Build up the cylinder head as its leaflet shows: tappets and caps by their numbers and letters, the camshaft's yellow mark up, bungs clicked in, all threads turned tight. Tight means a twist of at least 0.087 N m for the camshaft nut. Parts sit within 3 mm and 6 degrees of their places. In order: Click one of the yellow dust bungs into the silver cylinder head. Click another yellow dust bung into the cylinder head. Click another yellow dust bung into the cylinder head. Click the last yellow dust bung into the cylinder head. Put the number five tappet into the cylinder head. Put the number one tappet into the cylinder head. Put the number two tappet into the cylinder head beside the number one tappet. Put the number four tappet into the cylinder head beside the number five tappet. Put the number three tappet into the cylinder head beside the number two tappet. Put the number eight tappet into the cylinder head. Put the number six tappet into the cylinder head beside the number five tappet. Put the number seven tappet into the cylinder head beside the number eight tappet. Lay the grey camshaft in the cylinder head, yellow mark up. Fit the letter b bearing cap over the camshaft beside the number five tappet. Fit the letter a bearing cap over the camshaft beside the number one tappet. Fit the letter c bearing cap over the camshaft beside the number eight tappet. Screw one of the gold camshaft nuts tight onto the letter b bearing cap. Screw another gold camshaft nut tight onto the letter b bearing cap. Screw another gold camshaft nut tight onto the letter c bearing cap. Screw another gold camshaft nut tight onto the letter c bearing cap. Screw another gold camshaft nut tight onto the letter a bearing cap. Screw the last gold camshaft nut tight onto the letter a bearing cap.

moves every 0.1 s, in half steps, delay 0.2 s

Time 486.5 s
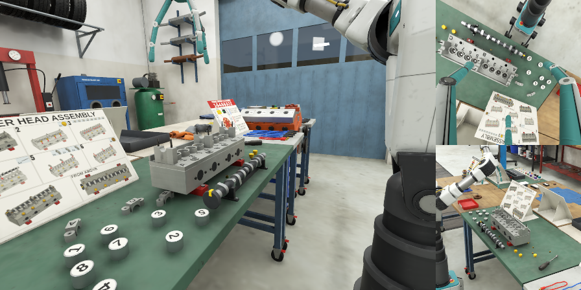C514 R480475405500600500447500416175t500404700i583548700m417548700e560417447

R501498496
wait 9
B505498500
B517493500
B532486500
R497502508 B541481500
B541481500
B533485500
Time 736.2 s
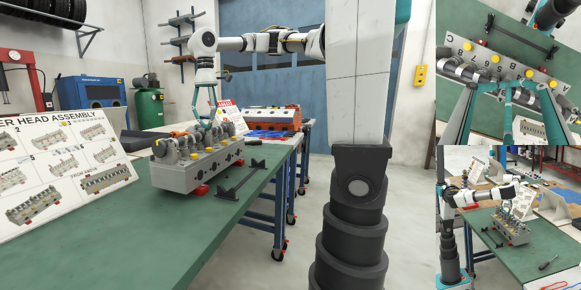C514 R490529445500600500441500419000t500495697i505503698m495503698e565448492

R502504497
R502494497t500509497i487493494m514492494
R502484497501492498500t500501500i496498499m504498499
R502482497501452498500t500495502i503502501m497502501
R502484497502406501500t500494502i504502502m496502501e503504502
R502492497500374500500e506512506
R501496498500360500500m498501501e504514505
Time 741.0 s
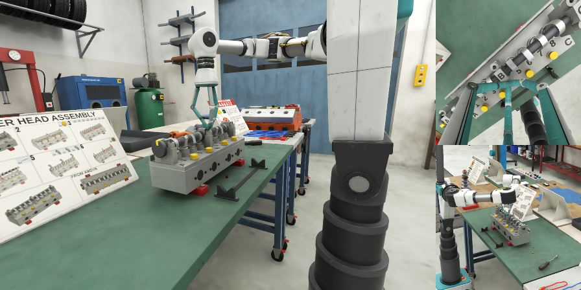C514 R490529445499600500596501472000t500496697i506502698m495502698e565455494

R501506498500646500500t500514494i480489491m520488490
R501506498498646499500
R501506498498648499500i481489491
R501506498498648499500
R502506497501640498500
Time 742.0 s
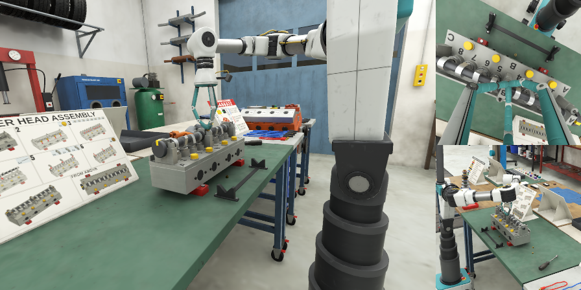C514 R490529445500600501442501419000t500495698i505503698m495503698e564452493

R502492497m519489491e507486500
R504482498500492500500t500509497i486492494m514492494e510482499
R502480497500452500500t500501500i496498499m504498499e507488500
R502482497500406500500t500495502i503502501m497501501e508498503
R502492497500374500500t500495502i505502502m495502502
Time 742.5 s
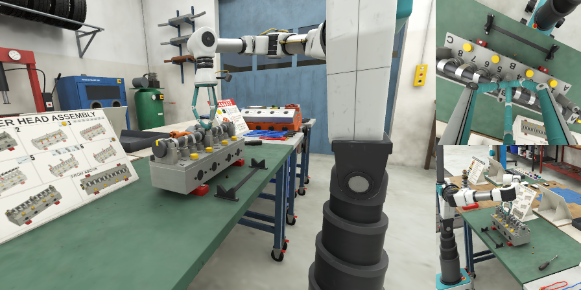C514 R490529445500600500441501419000t500495698i505503698m495503698e564451493

R499498497500360500500t500496501m496502501
R499498497500358500500
R502498497500356500500
R502498497502356501500e504512505
R501498498502356501500
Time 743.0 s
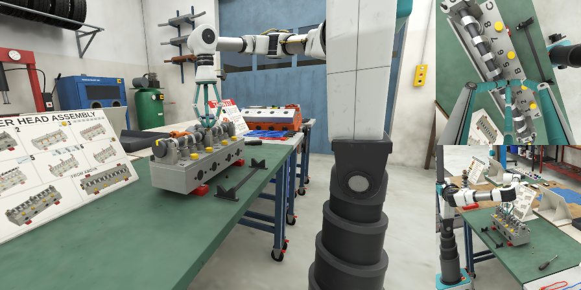C514 R490527445500600500522500402007t500490700i509505700m491505700e565452493

R499498497502356501500
R501498496500356500500
R501500496500356500500e507512504
R501498498500356500500
R501498498502356501500
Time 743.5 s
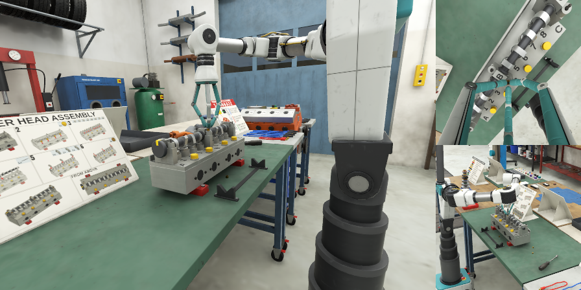C514 R490527445500600500596500472008t500490699i509505700m491505700e565455493

R501498498502356501500
R499498497500356500500e505510503
R501498496500356500500
R501498496500356500500
R501500496500356500500
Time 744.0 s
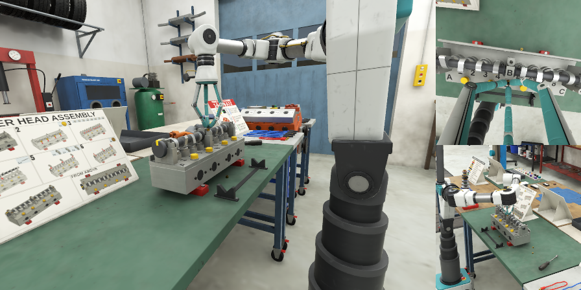C514 R490527445499600500571501570008t500490699i509505700m491505700e565457494

R501508498500356500500e505512503
R501514498500364500500
R501514498500404500500
R499506497500450500500
hold
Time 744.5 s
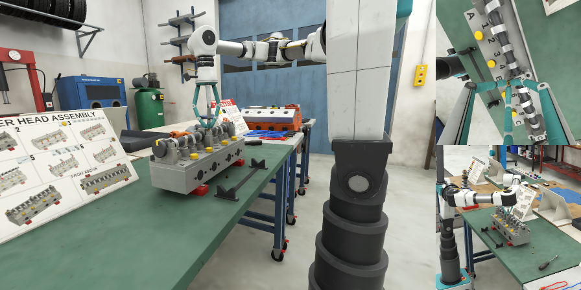C514 R490528445500600499474501596008t500490699i509505700m491505700e565459494

hold
Ri502501501
Rt500503500i502501501m503498500
R502504497t500505500i501501501m505497500
R502506497t500505500
Rt500503499i497498499m505497498
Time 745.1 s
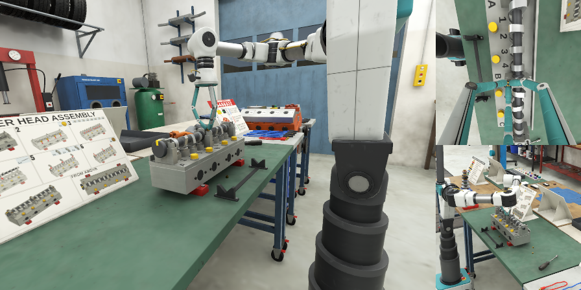C514 R490529445500600499453501588005t500491700i507504699m492505700e564460494

R499506497500508500500t500506497i491495497m510494495
R499506497500548500500
R499506497500594500500i493496497
R502506497501628498500t500504499i492496498m509495497
R502506497501642498500t500505498i491495497m510494496e504492501
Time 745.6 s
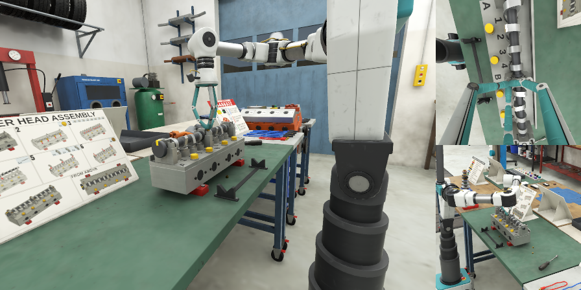C514 R490529445500600499466501594000t500496698i505503698m495503698e565460494

R502506497501646498500t500506498i489494496m511493496
R502506497500646500500t500508497i488494495m513493495
R502506497500646500500t500509497i486493495m514492494
R502506497500646500500t500510496i485492494m515491493e506496502
R501506496500646500500t500511496i484491493m517490493
